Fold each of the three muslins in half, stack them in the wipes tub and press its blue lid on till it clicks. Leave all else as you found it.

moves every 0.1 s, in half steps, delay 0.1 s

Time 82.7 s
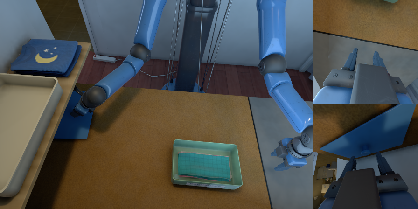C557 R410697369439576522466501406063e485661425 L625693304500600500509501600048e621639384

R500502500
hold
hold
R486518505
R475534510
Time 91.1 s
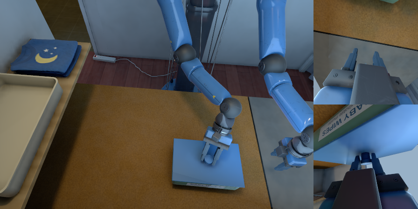C557 R555691304473576441591500459035e536650411 L625693305500600499509501600048e621640384

R500526502
R500530502
R500536502
R500540502
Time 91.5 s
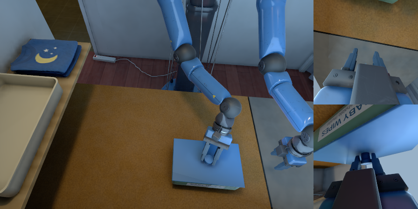C557 R555691304473575440591500459035e536650411 L625693305500600499509501600048e621639384

R500542502
R500544502
R500548500
R500552500
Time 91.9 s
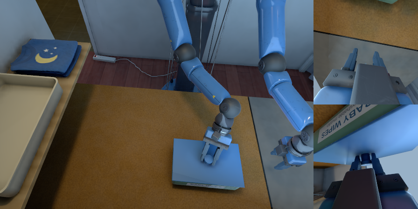C557 R555692304473574439591500459035e536650411 L625693305500600499509501600048e621639384

R500558500
R501510492502500500500
hold
hold
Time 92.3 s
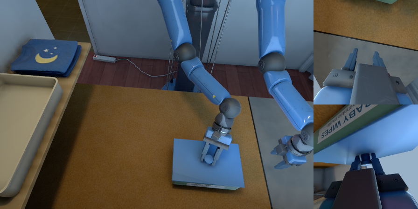C557 R555692305472574439591500459035e536650411 L625693305500600499509501600048e621640385

hold
hold
hold
R500502500500500500500
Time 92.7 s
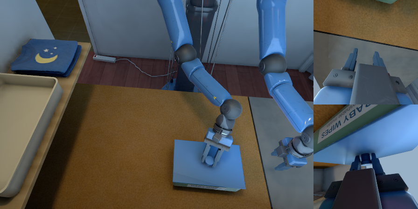C557 R556692303473574439591500459035e536650410 L625693305500600499509501600048e621640384

hold
hold
hold
R498502500500500500519
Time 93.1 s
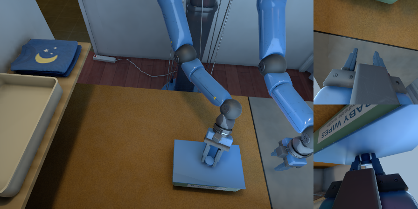C557 R556692303473574439591500459035e536650411 L625693304500600500509500600048e621640384

hold
hold
hold
hold
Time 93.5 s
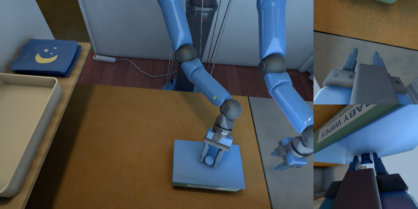C557 R555692303473574439591500459051e536650411 L625693305500600499509501600048e621640384

hold
R502502504
R503494514
R506482526
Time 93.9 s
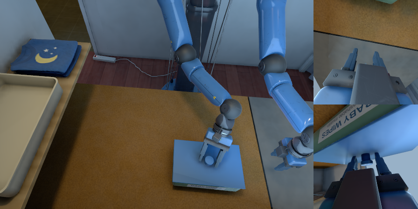C557 R556692304472574439591500459054e536650411 L625693304500600500509501600048e621640384

R514468541
R517462557
R513470571
R510482581
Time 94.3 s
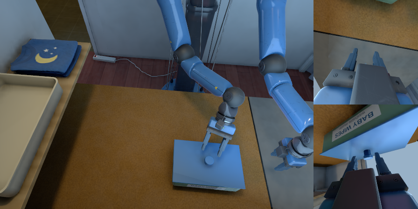C557 R558685314473574439591500459054e536655417 L625693304500600500509500600048e621640384

R508490584
R505494578
R504496562
R502498544
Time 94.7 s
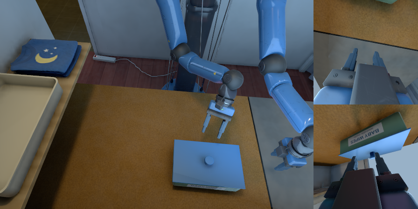C557 R560682331473574439591499459054e534663429 L625693305500600500509501600048e621640384

R502500524
hold
hold
hold
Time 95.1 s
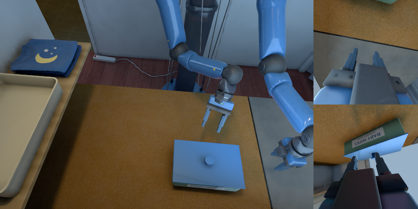C557 R560682336473574439591500459054e533665433 L625693305500600499509501600048e621640384

hold
R500502500
R502502500
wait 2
R500502500
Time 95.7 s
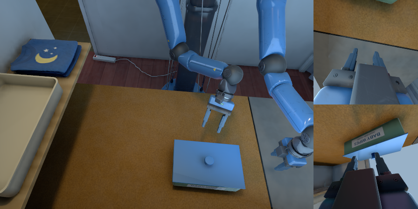C557 R561682335473574439591500459054e533664433 L625693305500600499509501600048e621640384

hold
hold
hold
hold
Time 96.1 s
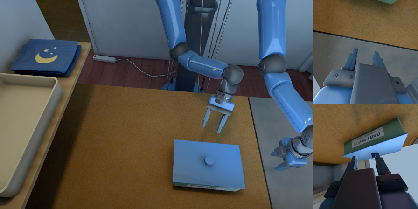C557 R561682335473574439591500459054e533664432 L625693305500600499509501600048e621640384

hold
hold
hold
hold
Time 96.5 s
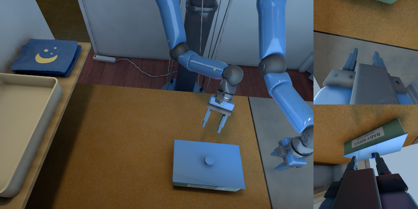C557 R561682335473574439591500459054e533664432 L625693305500600499509501600048e621640384

done
